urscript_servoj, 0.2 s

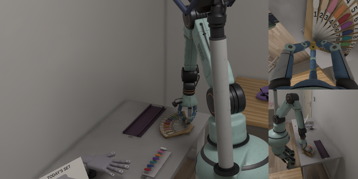R joints 49 31 127 18 19 -7, 231 -294 838, 0 1 -100, 52 -86 -1, 19, tips 0 -18 146, 15 9 146, -15 8 146. Torso joints 282. Base. Camera -337 1314 1753, 44 -80 -40, -88 -47 -3
servoj([0.8526, 0.5444, 2.2079, 0.3195, 0.3274, -0.1243])
rq_move(221)
set_thumb([0.000, -0.018, 0.146])
set_index([0.015, 0.009, 0.146])
set_middle([-0.015, 0.008, 0.146])
set_torso([0.282])
set_base([0.000, 0.000, 0.0000])

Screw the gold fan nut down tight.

servoj([0.8500, 0.5399, 2.2121, 0.3079, 0.3220, 0.3780])
rq_move(248)
set_thumb([0.000, -0.006, 0.140])
set_index([-0.002, -0.001, 0.136])
set_middle([0.001, 0.000, 0.136])
